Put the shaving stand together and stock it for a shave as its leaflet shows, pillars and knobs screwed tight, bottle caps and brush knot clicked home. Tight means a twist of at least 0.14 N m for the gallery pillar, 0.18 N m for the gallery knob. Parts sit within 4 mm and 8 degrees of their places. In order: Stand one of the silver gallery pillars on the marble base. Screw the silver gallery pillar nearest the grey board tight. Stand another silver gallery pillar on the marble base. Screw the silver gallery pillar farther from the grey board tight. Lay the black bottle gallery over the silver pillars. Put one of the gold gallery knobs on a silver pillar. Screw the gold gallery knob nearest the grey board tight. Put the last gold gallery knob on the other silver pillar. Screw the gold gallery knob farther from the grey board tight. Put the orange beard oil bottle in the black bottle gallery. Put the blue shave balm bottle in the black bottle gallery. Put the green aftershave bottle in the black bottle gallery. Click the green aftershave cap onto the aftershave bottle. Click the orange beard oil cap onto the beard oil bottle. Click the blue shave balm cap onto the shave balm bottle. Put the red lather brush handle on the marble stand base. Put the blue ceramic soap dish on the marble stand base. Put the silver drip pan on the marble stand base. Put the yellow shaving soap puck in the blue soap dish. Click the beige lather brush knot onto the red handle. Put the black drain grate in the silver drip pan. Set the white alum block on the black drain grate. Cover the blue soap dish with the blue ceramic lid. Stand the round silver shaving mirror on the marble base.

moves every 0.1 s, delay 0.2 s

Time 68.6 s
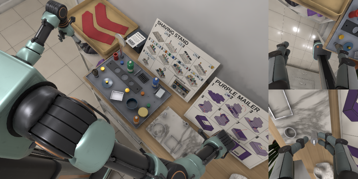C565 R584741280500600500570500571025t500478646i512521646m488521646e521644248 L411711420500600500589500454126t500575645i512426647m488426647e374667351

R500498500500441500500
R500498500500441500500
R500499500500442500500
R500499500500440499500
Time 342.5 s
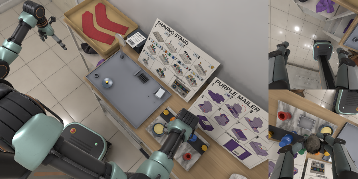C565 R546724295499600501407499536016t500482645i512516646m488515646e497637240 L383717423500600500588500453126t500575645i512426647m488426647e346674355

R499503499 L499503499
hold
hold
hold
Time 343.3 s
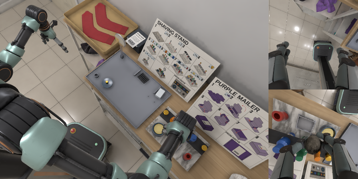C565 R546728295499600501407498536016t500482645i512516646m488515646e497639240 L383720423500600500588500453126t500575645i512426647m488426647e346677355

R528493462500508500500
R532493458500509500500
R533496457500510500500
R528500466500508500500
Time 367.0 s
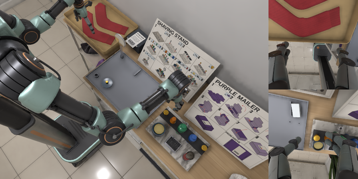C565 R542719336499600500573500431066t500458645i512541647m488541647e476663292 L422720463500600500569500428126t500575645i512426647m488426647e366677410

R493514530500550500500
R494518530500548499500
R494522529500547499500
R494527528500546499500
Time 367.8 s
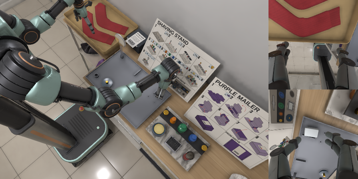C565 R538737359500600500448500414066t500458645i512541647m488541647e472667317 L422720464500600500569500428126t500575645i512426647m488426647e366677409

hold
hold
R498498500
hold
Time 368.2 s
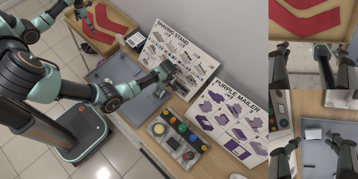C565 R538742360500600500439500421066t500458645i512541647m488541647e472666318 L422720463500600500569500428126t500575645i512426647m488426647e365677409

hold
hold
hold
hold
R499507499
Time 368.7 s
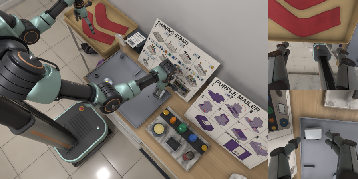C565 R538742360500600500439500421066t500458645i512541647m488541647e472667318 L422720464500600500569500428126t500575645i512426647m488426647e366677410

R499515499501499500500
R499519499
R499517500500500500500
R498511500
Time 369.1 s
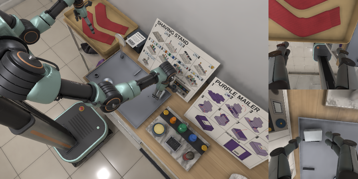C565 R538747360500600501439500420066t500458645i512541647m488541647e473666319 L422720464500600500569500428126t500575645i512426647m488426647e366677410

R499504500
hold
hold
hold
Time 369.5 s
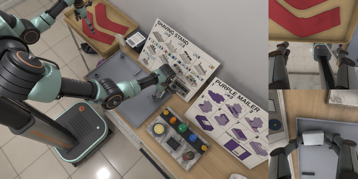C565 R538751360500600500439500421066t500458645i512541647m488541647e474665321 L422720464500600500569500428126t500575645i512426647m488426647e365677410

hold
R499499499t500505500i500495500m500495500
hold
Rt500505500i500495500m500495500
Rt500505500i500495500m500495500
Rt500505500i500495500m500495500
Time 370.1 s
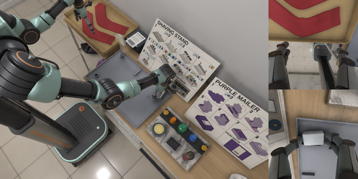C565 R538751360500600500439500421058t500462645i512537647m488537647e474665321 L422720464500600500569500428126t500575645i512426647m488426647e365677410

Rt500505500i500495500m500495500
Rm500496499
Rt500515497i500489498m500489498
Rt500525492i500481495m500481495
Rt500528491i500479495m500479495
R499490499500499500500t500528491i500477494m500477494
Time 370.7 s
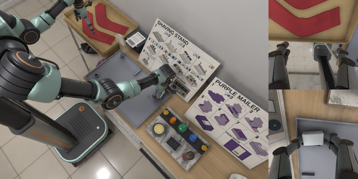C565 R538751360500600500439500421050t500466645i512533647m488534647e474665321 L422720464500600500569500428126t500575645i512426647m488426647e366677410

R499476497500497500500
R501462489500492500500
R502454478500486500500
R505453465500480500500
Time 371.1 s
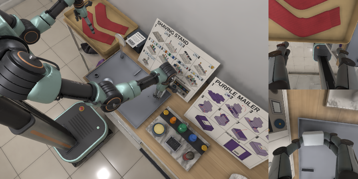C565 R538742359500600500444500417050t500466645i512533647m488533647e472667316 L422721464500600500569500428126t500575645i512426647m488426647e365677410

R506460457500476501500
R508468452500473501500
R508474449500472500500
R508479448500471500500
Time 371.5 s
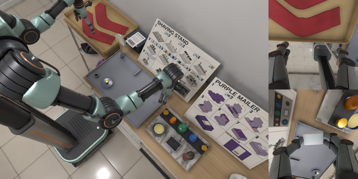C565 R541725342500600500474500403050t500466645i512533647m488533647e474665298 L422720463500600500569500428126t500575645i512426647m488426647e365677410

R508484446500470500500
R508489445500470500500
R508494444499470500500
R509500444499471501500
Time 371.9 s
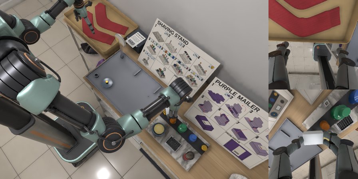C565 R545719319500600500517500401050t500466645i512533647m488533647e477656277 L422720463500600500569500428126t500575645i512426647m488426647e366677410

R508507445500473501500
R508517447500475500500
R506527455500478499500
R504532468500483499500
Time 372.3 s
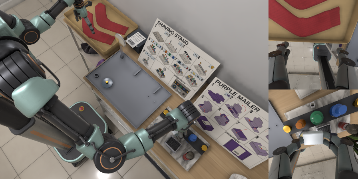C565 R549723296500600499554500416050t500466645i512533647m488533647e478647264 L423720463500600500569500428126t500575645i512426647m488426647e366677410

R501533481500488500500
R499524493500493500500
R498511498
R499500500
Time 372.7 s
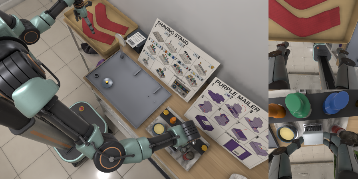C565 R550736287499600500569501427050t500466645i512533647m488533647e478651268 L423720463500600500569500428126t500575645i512426647m488426647e366677410

R498498500499500499500
hold
hold
hold
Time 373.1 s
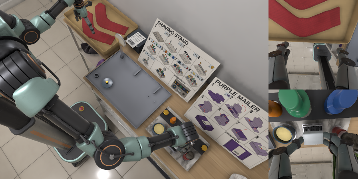C565 R550737287500600499569499428050t500466645i512533647m488533647e477651268 L422720463500600500569500428126t500575645i512426647m488426647e366677410

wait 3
R499506501
R500512502501499499500
R499512502
R500508501
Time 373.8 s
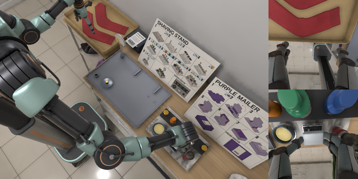C565 R551739287500600499569499428050t500466645i512533647m488533647e477653271 L422720463500600500569500428126t500575645i512426647m488426647e366677410

R499505500
R498503500
R498503500
R499503500
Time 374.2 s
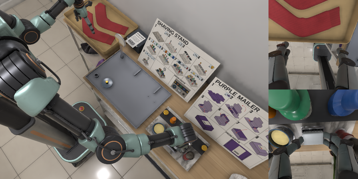C565 R551743287501600500570500428050t500466645i512533647m488533647e478654273 L423720463500600500569500428126t500575645i512426647m488426647e366677410

R499502500
hold
hold
Rt500514497i500488498m500488498
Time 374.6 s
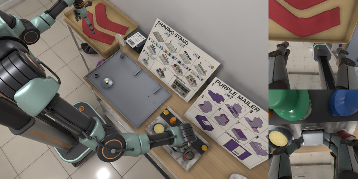C565 R551744287501600500570499428050t500466645i512533647m488533646e478654274 L422720463500600500569500428126t500575645i512426647m488426647e366677410

Rt500500499i500499500m500499500
Rt500499500i500501500m500501500
Rt500498500i500503500m500503500
Rt500497500i500504500m500504500
Rt500496500i500504500m500504500
hold
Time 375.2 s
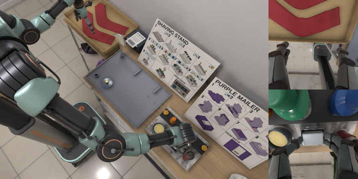C565 R551744287501600500570499428056t500463645i512536647m488536647e478655274 L423720463500600500569500428126t500575645i512426647m488426647e366677410

hold
R498491500
R498478501500499500500
R494467505500498500500t500509500i500492500m500492500
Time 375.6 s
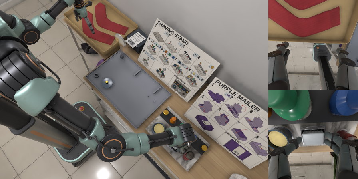C565 R551743287501600500570499428061t500460645i512539647m488539647e478654273 L423720463500600500569500428126t500575645i512426647m488426647e366677410

R487462512500497500500t500512500i500488500m500488500
R478466522500496500500t500512500i500488500m500488500
R469475533500494501500t500511500i500488500m500488500
R463486541501493501500t500503499i500497499m500497499
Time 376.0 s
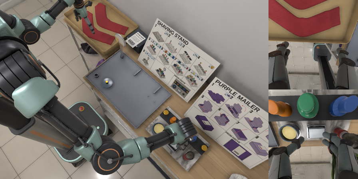C565 R546730292502600500573499431042t500470645i512529647m488529647e475648262 L422720463500600500569500428126t500575645i512426647m488426647e366677410

R460496544501492501500t500512497i500491498m500491498
R458505545501491501500t500501500i500499500m500499500
R458511546500491500500t500510498i500492499m500492499
R459514545500491500500t500498502i500500501m500500501
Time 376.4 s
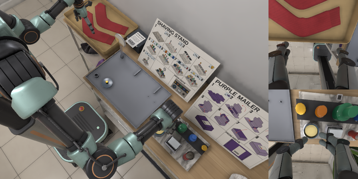C565 R530728310501600500580500440024t500480644i512521646m488521646e470652261 L422720464500600500569500428126t500575645i512426647m488426647e366677410

R459517545500491500500t500505499i500496499m500496499
R460519544500492500500t500496502i500502501m500502501
R461521544500493500500
R466519537500495500500
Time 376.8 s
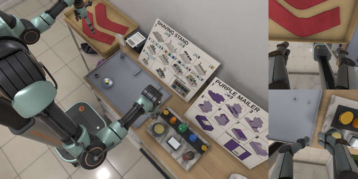C565 R514735329501600500587499451020t500482644i512519646m488519646e457668273 L422720463500600500569500428126t500575645i512426647m488426647e366677410

R472517529500497500500
R482511518500498500500
R492505508
hold
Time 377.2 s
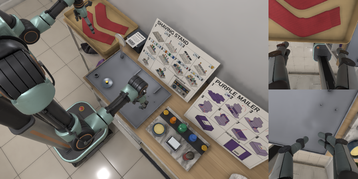C565 R502742342501600500590499456025t500478646i512521647m488521647e445677286 L422720464500600500569500428126t500575645i512426647m488426647e366677410

R500499499
hold
hold
hold
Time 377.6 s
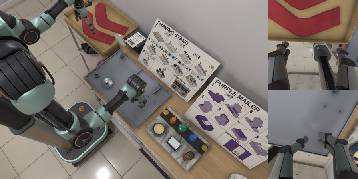C565 R502743342501600500590500456025t500478646i512521647m488521647e444677287 L422720463500600500569500428126t500575645i512426647m488426647e366677410

R499494500e501495500 L499494500e501494501
R499486499e501486500 L499486500e501486501
R499478499e501480500 L499478500e501480501
R499475499e502478500 L499475499e501478501
R499476500e501478501 L499476499e501478501
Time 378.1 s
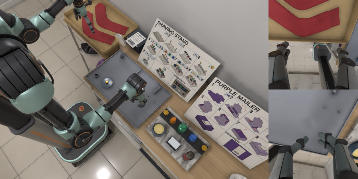C565 R502739342501600500590500456025t500478646i512521647m488521647e445672287 L422717464500600500569500428126t500575645i512426647m488426647e366672410

R499482500e501480502 L499482499e500479500
R499491500e500488502 L499491500e500488500
hold
hold
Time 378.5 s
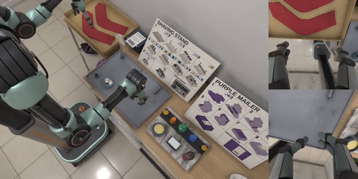C565 R502730342501600500590500456025t500478646i512521647m488521647e444664287 L422708463500600500569500428126t500575645i512426647m488426647e366664410

hold
hold
hold
B497501507
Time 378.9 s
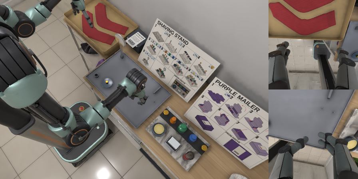C565 R502730342501600500590500456025t500478646i512521647m488521647e444664287 L423708464500600500569500428126t500575645i512426647m488426647e366664410

B489501522
B480502540
B473503553
B469503563
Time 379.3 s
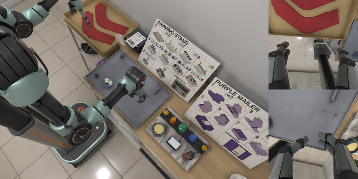C565 R499731348500600500592500461025t500478646i512521647m488521647e444664288 L413708464499600500573500432126t500575645i512426647m488426647e358664406

B468503565
B470503562
B474503553
B481502539
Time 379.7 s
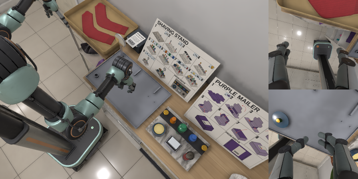C565 R483730361501600500598499479025t500478646i512521647m488521647e442664294 L376708460500600500585500447126t500575645i512426647m488426647e335664394

B490501522
hold
L501500500
hold
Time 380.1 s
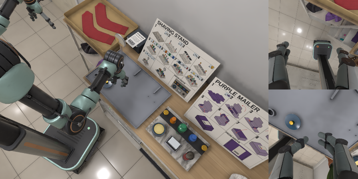C565 R477730366501600500599499487025t500478646i512521647m488521647e441665296 L363708457500600500588500453126t500575645i512426647m488426647e327664388

hold
hold
hold
hold
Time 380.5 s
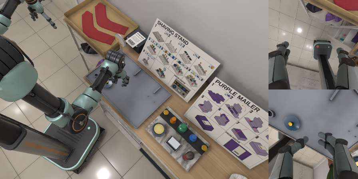C565 R478730367500600500599500486025t500478646i512521647m488521647e441664296 L364708457500600500588500453126t500575645i512426647m488426647e327664388

R500499500
hold
hold
R490499504500499500500
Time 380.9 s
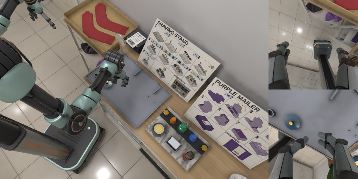C565 R478730367501600500599500486025t500478646i512521647m488521647e441664296 L364708457500600500588500453126t500575645i512426647m488426647e327664388

R479500510500498500500
R468502516500496500500
R462505521500494500500
R462511521500494500500
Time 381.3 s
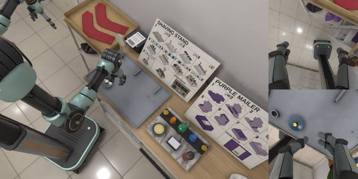C565 R471731370500600500599500490025t500478646i512521647m488521647e434667300 L364708457500600500588500453126t500575645i512426647m488426647e327664388

R468516517500495500500
R478519511500496500500
R489517505
R496511501500499500500
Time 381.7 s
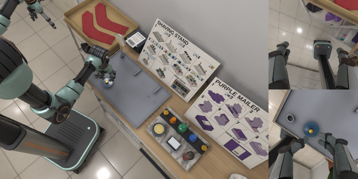C565 R457737378500600500600500497025t500478646i512521647m488521647e420669308 L364708457500600500588500453126t500575645i512426647m488426647e327664388

hold
hold
hold
hold
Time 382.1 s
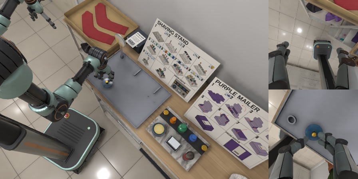C565 R457740379500600500600500498025t500478646i512521647m488521647e419669309 L364708457500600500588500453126t500575645i512426647m488426647e327664388

hold
R500500498
R501500498
hold
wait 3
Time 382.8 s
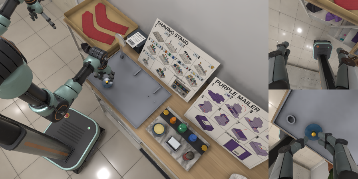C565 R457740378500600500600500498025t500478646i512521647m488521647e420669309 L364708457500600500588500453126t500575645i512426647m488426647e327664388

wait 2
R499507499
R498514499
R498518499
R499516499
R499511499
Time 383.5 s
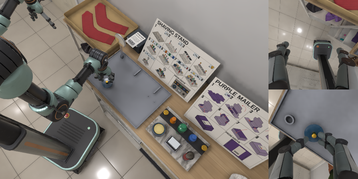C565 R456746378500600500600500498025t500478646i512521647m488521647e420669310 L364708457500600500588500453126t500575645i512426647m488426647e327664388

R500505500
hold
R500500499
hold
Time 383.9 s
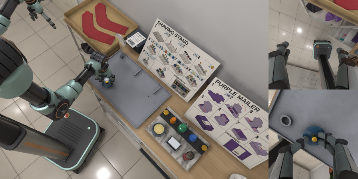C565 R457749378500600500600500498025t500478646i512521647m488521647e420669311 L364708457500600500588500453126t500575645i512426647m488426647e327664388

hold
R499499499t500505500i500496500m500496500
Ri500495500m500495500
Rt500505500i500495500m500495500
Rt500505500i500495500m500495500
Rt500505500i500495500m500495500
Rt500505500i500495500m500495500
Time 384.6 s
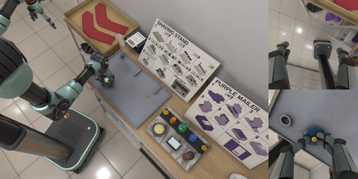C565 R456749378500600500600500498016t500483646i512516647m488516647e420669311 L364708457500600500588500453126t500575645i512426647m488426647e327664388

Rt500505500i500495500m500495500
Rt500503500i500497500m500495500
Rt500506497i500496498m500496498
Rt500515492i500488494m500489494
Rt500524487i500481491m500482491
